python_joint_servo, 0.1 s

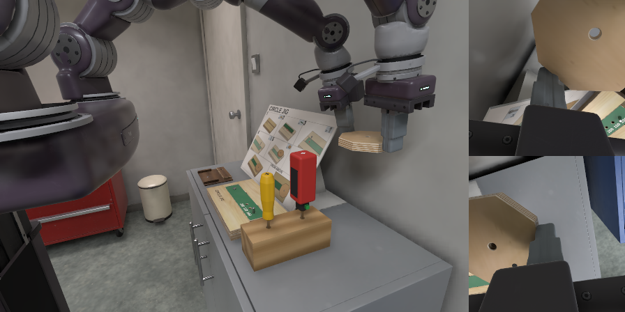R joints -3 49 11 69 3 42 6, 603 -156 1045, 15 4 -99, -9 -99 -5, 0. L joints -24 50 24 48 -11 42 -39, 618 -27 1044, 31 1 -95, -90 -34 -29, 0. Torso joints 837. Base. Camera 192 -465 1183, 29 90 -32, 94 -32 -7
right.servo_j([-0.051, 0.862, 0.188, 1.207, 0.044, 0.733, 0.112])
right.gripper.move(0.000)
left.servo_j([-0.419, 0.872, 0.421, 0.836, -0.199, 0.738, -0.677])
left.gripper.move(0.000)
torso.move(0.837)
base.move(0.000, 0.000, 0.000)

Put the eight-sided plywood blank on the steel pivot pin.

right.servo_j([-0.101, 0.756, 0.147, 1.400, 0.032, 0.684, 0.267])
left.servo_j([-0.397, 0.653, 0.652, 0.815, -0.130, 0.725, -0.847])
torso.move(0.841)
